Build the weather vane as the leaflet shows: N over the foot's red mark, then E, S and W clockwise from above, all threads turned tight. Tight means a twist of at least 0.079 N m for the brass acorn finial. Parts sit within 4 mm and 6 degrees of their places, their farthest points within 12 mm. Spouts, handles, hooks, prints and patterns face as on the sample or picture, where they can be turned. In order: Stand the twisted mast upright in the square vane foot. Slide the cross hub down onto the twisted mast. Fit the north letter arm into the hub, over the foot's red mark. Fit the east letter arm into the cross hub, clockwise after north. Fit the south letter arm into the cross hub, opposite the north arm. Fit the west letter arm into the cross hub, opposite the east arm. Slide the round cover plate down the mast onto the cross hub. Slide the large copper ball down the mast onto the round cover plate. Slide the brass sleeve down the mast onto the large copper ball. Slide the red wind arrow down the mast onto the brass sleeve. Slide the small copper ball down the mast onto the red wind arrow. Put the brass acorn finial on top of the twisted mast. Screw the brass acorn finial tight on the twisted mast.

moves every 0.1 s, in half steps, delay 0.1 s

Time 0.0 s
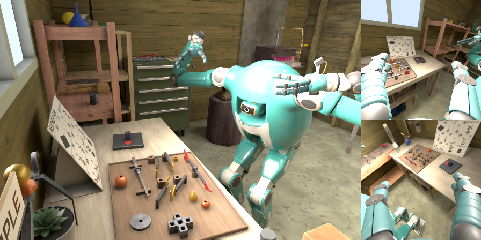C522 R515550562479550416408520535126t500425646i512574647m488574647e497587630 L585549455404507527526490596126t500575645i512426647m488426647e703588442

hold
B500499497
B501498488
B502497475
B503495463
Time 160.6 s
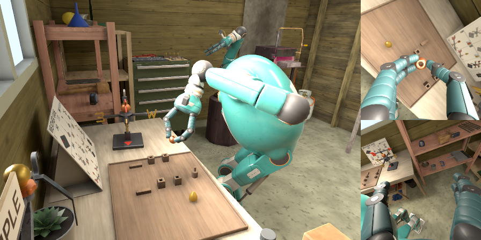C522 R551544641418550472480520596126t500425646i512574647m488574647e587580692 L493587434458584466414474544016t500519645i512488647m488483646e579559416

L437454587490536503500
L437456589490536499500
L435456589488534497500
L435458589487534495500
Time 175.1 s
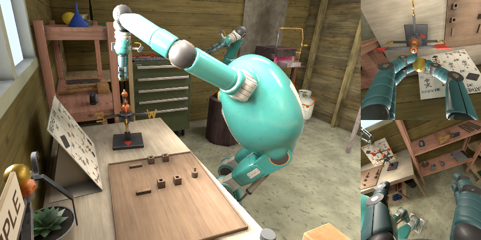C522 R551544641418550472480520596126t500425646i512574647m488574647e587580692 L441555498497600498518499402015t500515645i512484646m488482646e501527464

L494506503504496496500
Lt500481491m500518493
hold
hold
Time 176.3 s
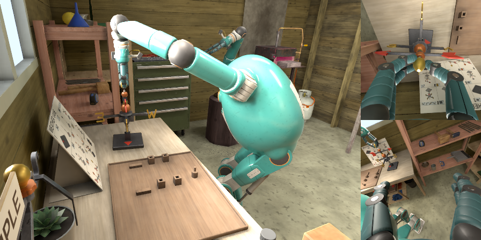C522 R551544641418550472480520596126t500425646i512574647m488574647e587580692 L443565501500600500521500402015t500515645i512484646m488482646e502528460

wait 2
L500502500
L500506500
L500508500
L500508500
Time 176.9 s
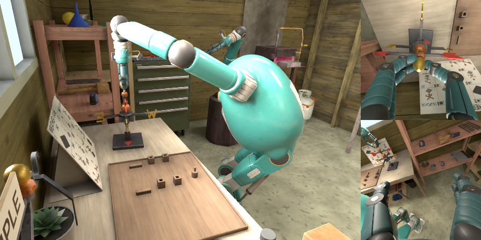C522 R551544641418550472480520596126t500425646i512574647m488574647e587580692 L443566501500600500521500402015t500515645i512484646m488482646e502528460

L500510500
L500510500
L500508500
L500500500
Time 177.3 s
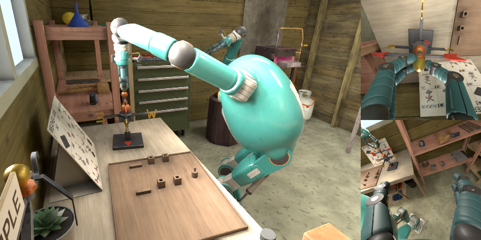C522 R551544641418550472480520596126t500425646i512574647m488574647e587580692 L443567501500600500521500402015t500515645i512485646m488482646e502528459

hold
hold
hold
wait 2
L500500500500508500500
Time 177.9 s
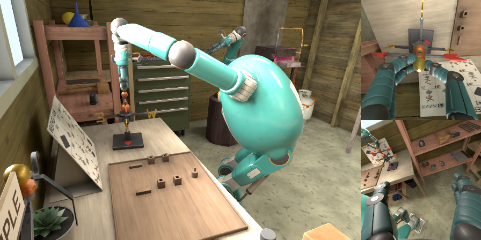C522 R551544641418550472480520596126t500425646i512574647m488574647e587580692 L443567501500600500521500402015t500515645i512485646m488482646e502528459

L500500500500540500500
L498502498500572500500
L498502500500586500500
L498502500498588500500
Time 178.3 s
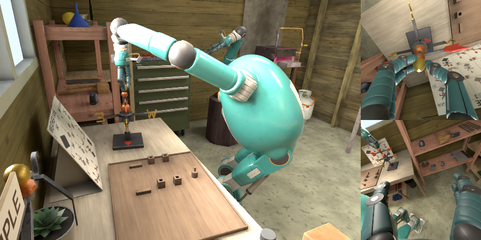C522 R551544641418550472480520596126t500425646i512574647m488574647e587580692 L443567501500600500477500403015t500515645i512485646m488482646e502528460

L498502500498590500500
L498502500500588500500
L498502502500588500500
L498502502500588500500
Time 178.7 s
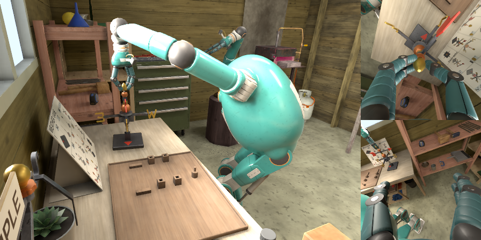C522 R551544641418550472480520596126t500425646i512574647m488574647e587580692 L442568501500600500422500438015t500515645i512485646m488483646e502528460

L498502502500588500500
L498502502500590500500
L500502504500590500500
L500502504500588500500
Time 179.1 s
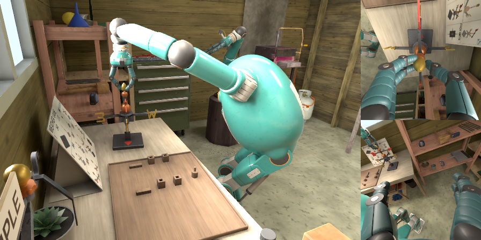C522 R551544641418550472480520596126t500425646i512574647m488574647e587580692 L442568501500600500400500500015t500515645i512485646m488483646e502528461

L500502502500588502500
L500502502500588502500
L500500502500588500500
L500500502500588500500
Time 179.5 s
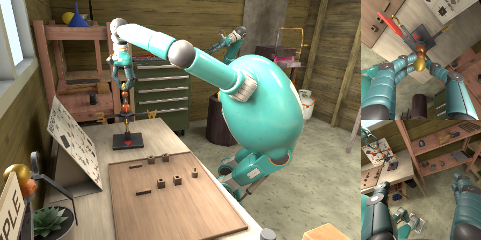C522 R551544641418550472480520596126t500425646i512574647m488574647e587580692 L442568502500600500421500562015t500516645i512485646m488483646e502528461

L502500502500588500500
L502500502500588502500
L502500502500588502500
L502502502500588500500
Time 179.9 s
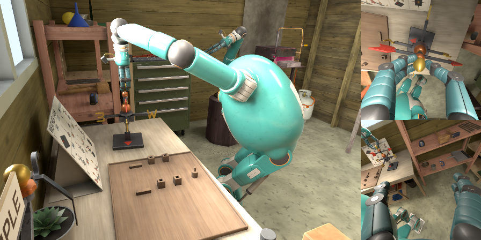C522 R551544641418550472480520596126t500425646i512574647m488574647e587580692 L442568502500600500476499597015t500516645i512485646m488483646e502528460

L502502502500588500500
L502500502500590500500
L504500500500588500500
L504502500500588500500
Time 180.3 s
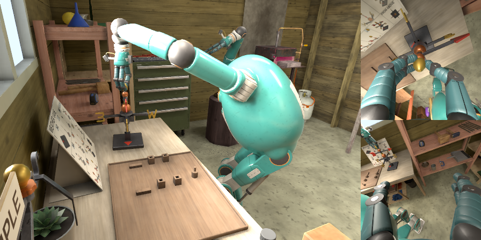C522 R551544641418550472480520596126t500425646i512574647m488574647e587580692 L443568503500600500541500591015t500515645i512485646m488483646e502528460

L502500500500588500500
L502500500500588500500
L502500500502588500500
L502500498502588500500
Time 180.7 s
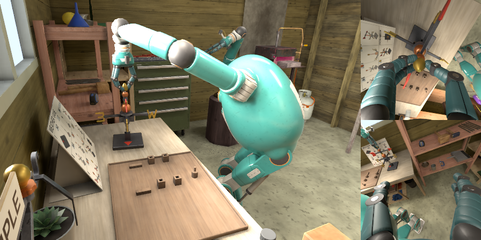C522 R551544641418550472480520596126t500425646i512574647m488574647e587580692 L443568502500600500589500546015t500516645i512485646m488483646e502528460

L502500498500588500500
L502500498500588500500
L502500498500588500500
L500502498500588500500
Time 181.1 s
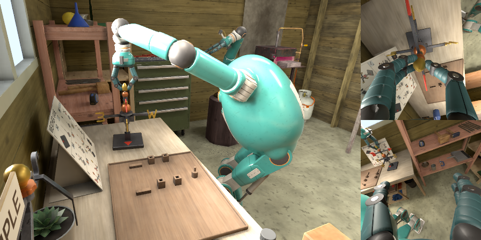C522 R551544641418550472480520596126t500425646i512574647m488574647e587580692 L444568502500600500598500481015t500515645i512485646m488483646e502528459

L500502498500582500500
L500502500500552500500
hold
hold
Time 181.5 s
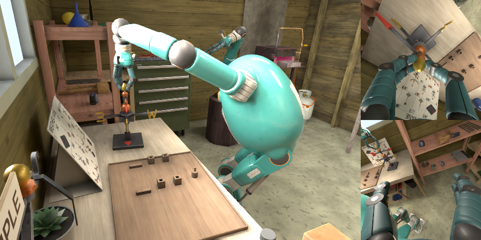C522 R551544641418550472480520596126t500425646i512574647m488574647e587580692 L444568502500600500583500445015t500516645i512485646m488483646e502528459

hold
Lt500490496i500508497m500509497
Lt500501500i500501500m500501500
Lt500501500i500499500m500499500
Lt500502500i500497500m500497500
Lt500503500i500496500m500496500
Lt500506500i500493500m500494500
Lt500506500m500493500
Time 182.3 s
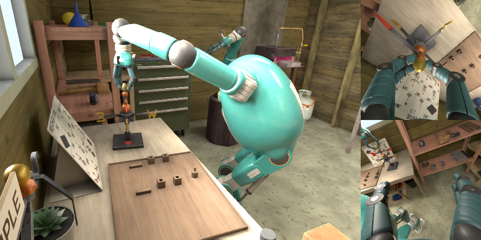C522 R551544641418550472480520596126t500425646i512574647m488574647e587580692 L444568502500600500583500445022t500519645i512482646m488479646e502528459

Lt500504500m500497500
Lm500500501
hold
L500500500500492500500
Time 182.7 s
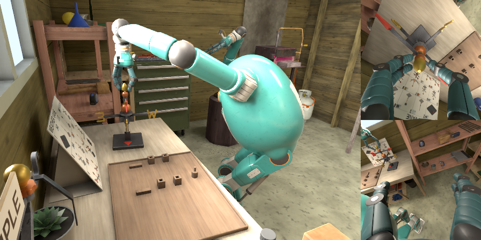C522 R551544641418550472480520596126t500425646i512574647m488574647e587580692 L444568502500600500583500445031t500524645i512477646m488476647e502528459

L498500500500476500500m500501500
L498500500500448500500
L500498502500418500500e498502500
L500500502500400500500
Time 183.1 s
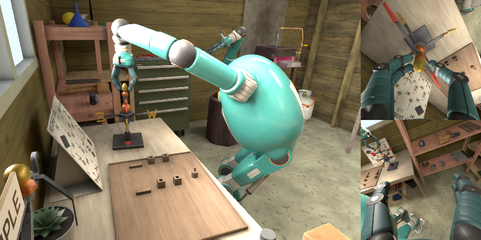C522 R551544641418550472480520596126t500425646i512574647m488574647e587580692 L444568502500600500598500480031t500524645i512476646m488476647e502528460

L500502500500394500500
L500500500500392500500
L500498502500392500500
L498498502500392500500e500500502
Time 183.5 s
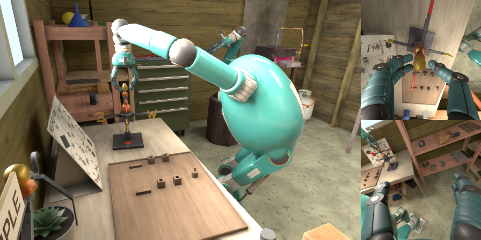C522 R551544641418550472480520596126t500425646i512574647m488574647e587580692 L444568502500600500582500557031t500524645i512476646m488476647e503526460

L498500500500392500500
L498502500500392500500
L500500502500392500500
L500500500500392500500
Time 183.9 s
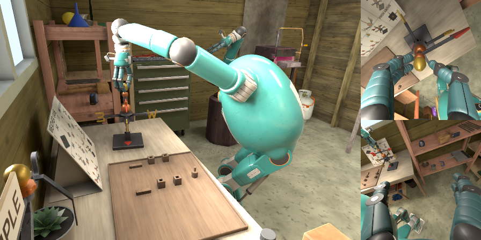C522 R551544641418550472480520596126t500425646i512574647m488574647e587580692 L443568502500600500515500599031t500524645i512476646m488476647e503525460

L498498500500394500500e500498502
L498500500500392500500
L498502498500392500500
L500500498500394500500
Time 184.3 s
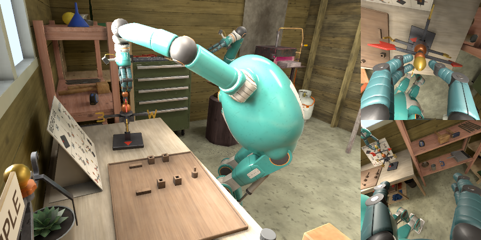C522 R551544641418550472480520596126t500425646i512574647m488574647e587580692 L443568502500600500439500579031t500524645i512476646m488476647e504524461

L500498498500392500500e502496502
L500498500500392500500
L500500500500392500500
L500500500500392500500
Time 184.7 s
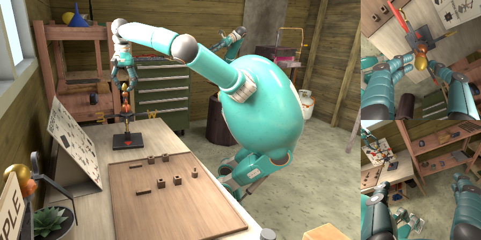C522 R551544641418550472480520596126t500425646i512574647m488574647e587580692 L443568502500600500400500510031t500524645i512476646m488476647e505523461

L500500498500394500500e500496502
L500500498500394500500
L500500498500392500500
L502500500500392500500
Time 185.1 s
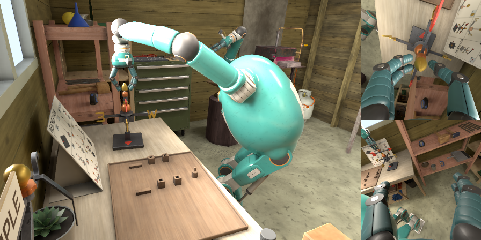C522 R551544641418550472480520596126t500425646i512574647m488574647e587580692 L443568502500600500424500435031t500524645i512476646m488476647e505521462

L502500500500392500500e502496502
L500500500500392500500
L500500500500392500500
L502500500500392500500
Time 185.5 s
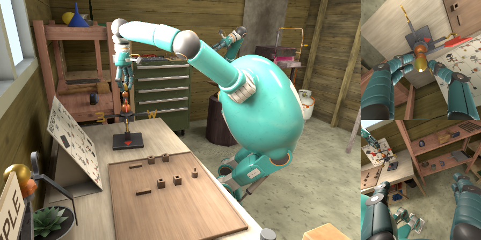C522 R551544641418550472480520596126t500425646i512574647m488574647e587580692 L443568502500600500495500400031t500524645i512476646m488476647e506519463

L502500500502392500500e502494500
L500500500502418500500
L500500500500460500500
hold
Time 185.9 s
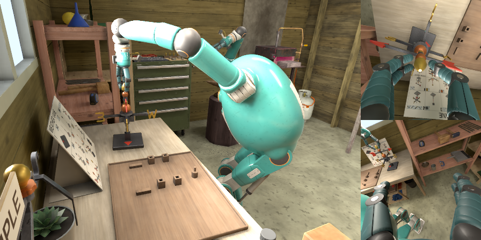C522 R551544641418550472480520596126t500425646i512574647m488574647e587580692 L443568501500600500551500414031t500524645i512476646m488476647e507518463

hold
Lt500495500i500505500m500505500
hold
Lt500495500m500505500
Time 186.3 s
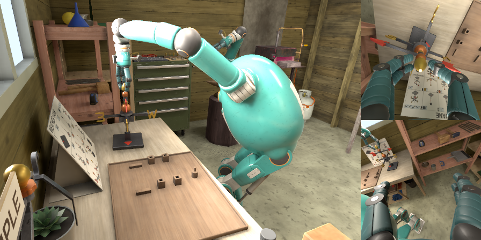C522 R551544641418550472480520596126t500425646i512574647m488574647e587580692 L443568502500600500551500414025t500521645i512479647m488479647e507518463

Lt500495500i500505500m500505500
Lt500501500i500505500m500505500
Lt500501500i500505500m500502500
Li500505500m500500499
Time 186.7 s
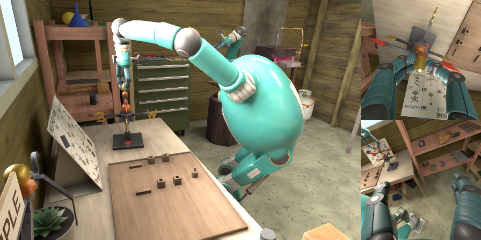C522 R551544641418550472480520596126t500425646i512574647m488574647e587580692 L443568502500600500551500414020t500521646i512484647m488483647e507518463

Lt500490497i500504498m500505498
Lt500482493i500509496m500511496
Lt500482493i500509496m500513496
L500500500t500485494i500510496
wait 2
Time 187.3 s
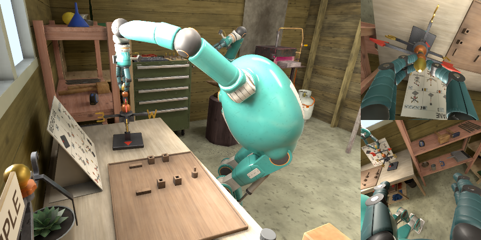C522 R551544641418550472480520596126t500425646i512574647m488574647e587580692 L443568502500600500551500414016t500518645i512485646m488484646e507518463

L500500500500546500500
L500500500500592500500
L500500500500608500500t500485494i500510496m500513495e494510497
L498500500500610500500t500482492i500512495m500515494
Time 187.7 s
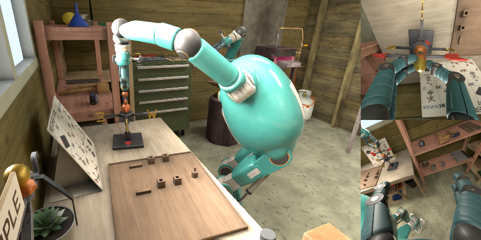C522 R551544641418550472480520596126t500425646i512574647m488574647e587580692 L443568502500600500499500400016t500518645i512485646m488484646e506519462

L498500500500612500500t500480492i500513495m500516494
L498500500500612500500t500480491i500514494m500517493e494512497
L500500500498610500500
L500500500498610500500
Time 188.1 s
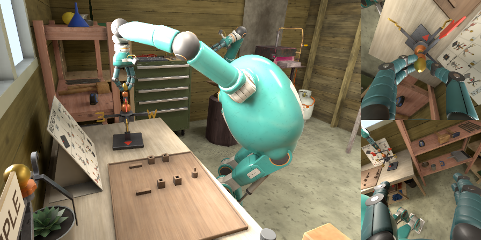C522 R551544641418550472480520596126t500425646i512574647m488574647e587580692 L443568502500600500425500433015t500517645i512486646m488484646e505522462

L500500500500612500500
L498500500500612500500e494510497
L498500500500610500500
L500500500500610500500
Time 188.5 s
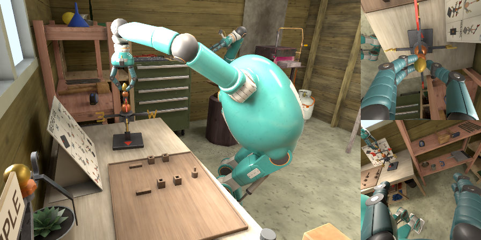C522 R551544641418550472480520596126t500425646i512574647m488574647e587580692 L443568502500600500401500511015t500517645i512486646m488484646e504523461

L500500502500610500500
L500500502500612500500e496510498
L500500502500612500500
L500500502500610500500
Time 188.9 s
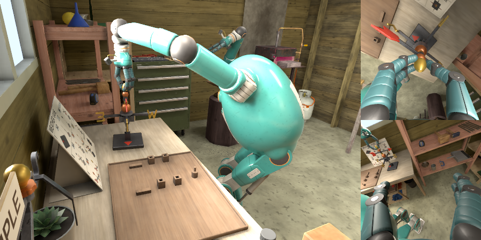C522 R551544641418550472480520596126t500425646i512574647m488574647e587580692 L443568502500600500441500581015t500517645i512486646m488484646e503525461

L500500502500610502500
L502500500500610502500e497510492
L502500500500610500500
L502500500500610498500
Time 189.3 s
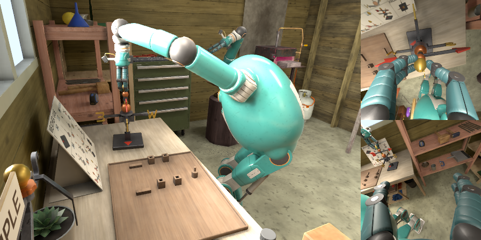C522 R551544641418550472480520596126t500425646i512574647m488574647e587580692 L443568502500600500520500598015t500517645i512486646m488484646e503526461

L500500500500610500500
L500500500502612500500
L502500500502612500500e496510496
L502500500500610500500
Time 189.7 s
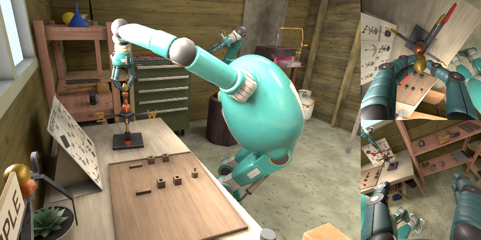C522 R551544641418550472480520596126t500425646i512574647m488574647e587580692 L443568502500600500586500551015t500517645i512486646m488484646e503527460

L500502498500610500500
L500500500500610500500
L500500500500612500500e496508498
L500502500500604500500
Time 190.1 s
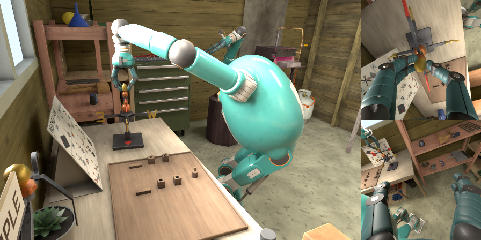C522 R551544641418550472480520596126t500425646i512574647m488574647e587580692 L443568502500600500596500471015t500517645i512486646m488484646e502528460

L500502500500564498500
L500500500500524498500
L500500500500504500500t500485494i500508497m500513495
Lt500486494
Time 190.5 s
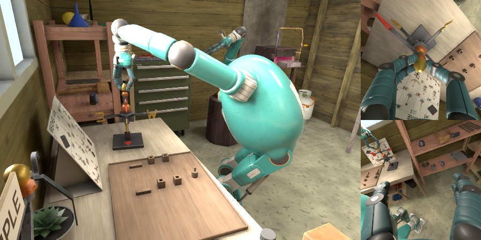C522 R551544641418550472480520596126t500425646i512574647m488574647e587580692 L443568502500600500583500444015t500517645i512486646m488484646e502528460

hold
Lt500489496i500506498m500510497
Lt500496499i500502499m500503499
Lt500501500i500499500m500499500
Lt500502500i500498500m500498500
Lt500503500i500497500m500497500
Lt500504500i500496500m500496500
Lt500505500i500494500m500495500
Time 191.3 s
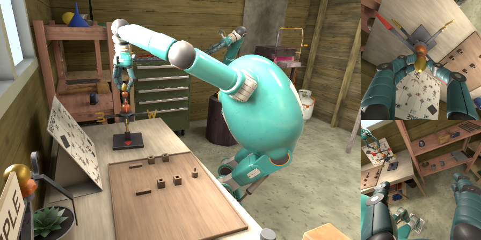C522 R551544641418550472480520596126t500425646i512574647m488574647e587580692 L443568502500600500583500445023t500521645i512482646m488480646e502528460

Lt500503500
Lm500498500
Li500498501
L500500500500498500500
L500500498500484500500
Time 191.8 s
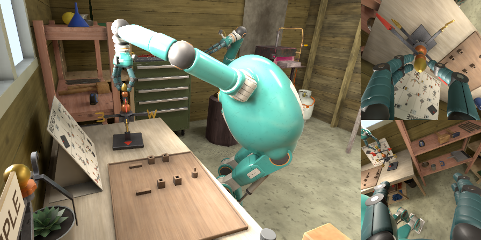C522 R551544641418550472480520596126t500425646i512574647m488574647e587580692 L443568502500600500583500445030t500524645i512477646m488477647e502528460

L500500498500464500500
L500500500500432500500
L500500502500406500500
L498500502500396500500e500502500
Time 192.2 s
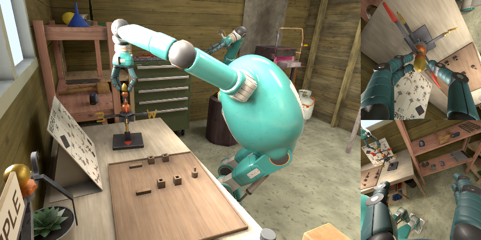C522 R551544641418550472480520596126t500425646i512574647m488574647e587580692 L443568502500600500598500480030t500524645i512477647m488477647e503527460

L498500502500394500500
L500500500500392500500
L500500502500392500500
L498500502502392500500
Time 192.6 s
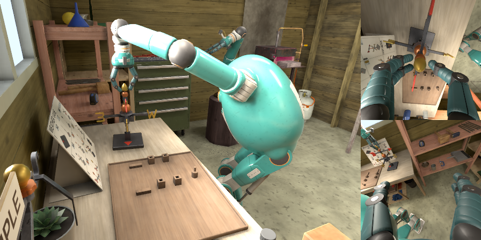C522 R551544641418550472480520596126t500425646i512574647m488574647e587580692 L443568502500600500583500557030t500524645i512477647m488477647e503527460

L498500500502392500500e502498500
L498498498500392500500
L500500498500392500500
L500500502500392500500e502496500
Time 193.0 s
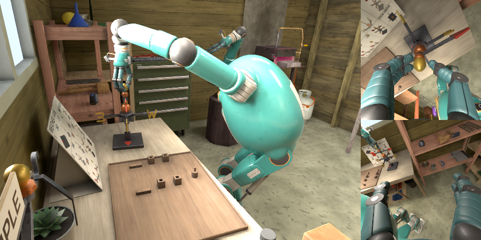C522 R551544641418550472480520596126t500425646i512574647m488574647e587580692 L443568502500600501516499599030t500524645i512477647m488477647e503525461

L500500500500392500500
L498500498500392500500
L498500500500392500500
L500500500500394500500e500498502
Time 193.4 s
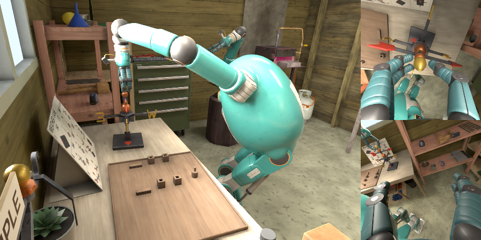C522 R551544641418550472480520596126t500425646i512574647m488574647e587580692 L443568502499600500439499579030t500524645i512477647m488477647e504524461

L500500500500392500500
L500500498500392500500
L500498500500392500500
L500500500500394500500e500496502
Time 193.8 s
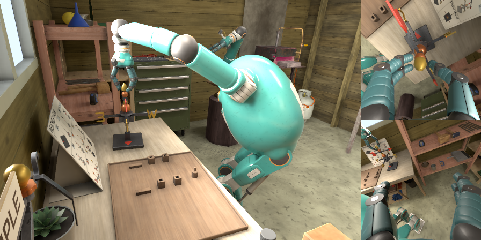C522 R551544641418550472480520596126t500425646i512574647m488574647e587580692 L443568502499600500401499510030t500524645i512477647m488477647e505523462

L500500498502392500500
L500502498502392500500
L500500500500392500500
L502500500500392498500
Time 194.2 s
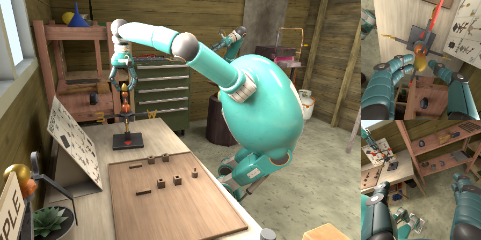C522 R551544641418550472480520596126t500425646i512574647m488574647e587580692 L443568502499600500424499435030t500524645i512477647m488477647e505521462

L502500500500392500500e502496502
L500500498500394500500
L500500498500392500500
L502498500500392500500
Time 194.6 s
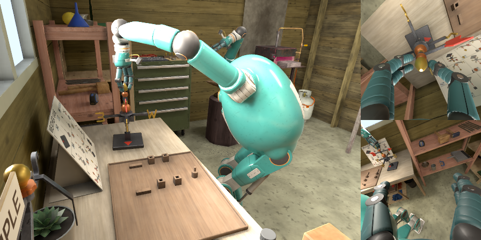C522 R551544641418550472480520596126t500425646i512574647m488574647e587580692 L443569501500600500495500400030t500524645i512477647m488477647e506519463

L502498502502400500500e502496502
L500500502502438500500
L500502500500478500500
L500500500
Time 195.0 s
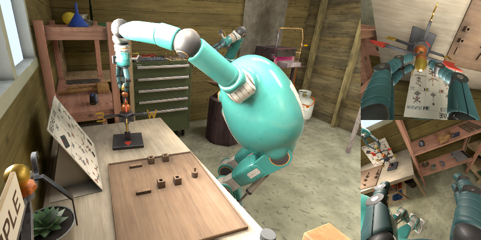C522 R551544641418550472480520596126t500425646i512574647m488574647e587580692 L443568502500600500551500414030t500524645i512477647m488477647e506519463

Lt500496500i500505500m500504500
Lt500495500i500506500m500505500
Lt500495500
Lt500495500i500506500m500505500
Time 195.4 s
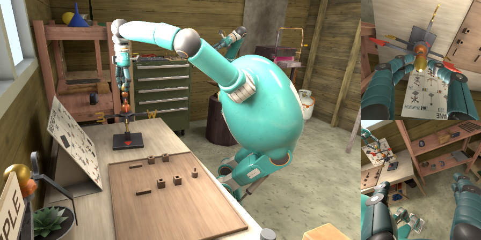C522 R551544641418550472480520596126t500425646i512574647m488574647e587580692 L443568502500600500551500414023t500521646i512481647m488480647e506519463

Lt500500499i500506500m500505500
Lt500501500i500506500m500505500
Lt500498500i500501500m500501500
Lt500489497i500506497m500505498
